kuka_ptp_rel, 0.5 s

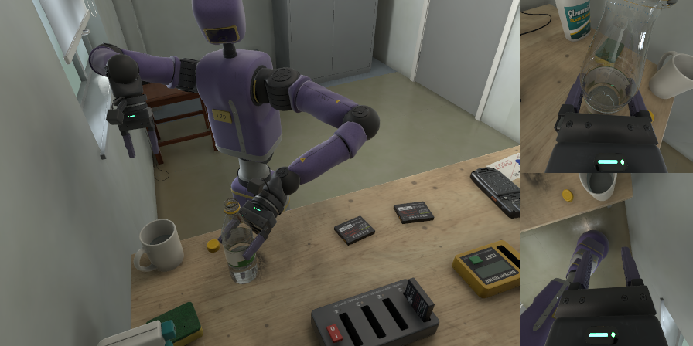R joints 126 28 -96 93 -71 81 -152, 397 -26 225, 25 19 -95, 61 -79 0, 43. L joints 82 78 -96 114 -5 -25 92, 469 248 105, 94 -19 -29, -20 -98 1, 58. Torso joints 362. Camera 828 558 648, -66 -43 -61, -48 87 -10

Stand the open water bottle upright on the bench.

L: PTP_REL {A1 -0.87, A2 -0.19, A3 0.34, A4 -0.42, A5 -1.21, A6 0.23, A7 1.16}
L: GRIP(47.9)
